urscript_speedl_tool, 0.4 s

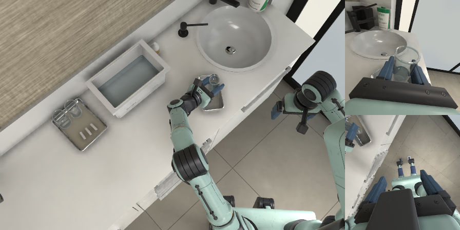R 382 1026 359, 0 100 0, 100 0 -5, 94. L 182 1246 573, 70 31 64, 67 0 -74, 44. Camera 1343, 0 94 33, 100 -1 0

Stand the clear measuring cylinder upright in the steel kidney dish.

speedl(in_tool([0.000, 0.000, 0.000, 0.00, 0.00, 0.00]), a=5) # right
rq_move(0) # right
speedl(in_tool([-0.026, 0.000, 0.007, 0.00, 0.00, 0.00]), a=5) # left
rq_move(147) # left
